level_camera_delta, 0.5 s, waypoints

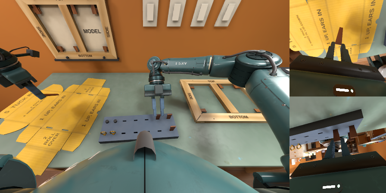R 59 348 228, 5 63 -78, 100 0 7, 19. L -428 282 272, 0 100 0, 87 0 -50, 19. Base. Head 0 47. Camera 1218, 0 73 68, 100 0 0

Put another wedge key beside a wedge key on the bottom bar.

R503455501500500500481 L561506517510492494481 B500500500
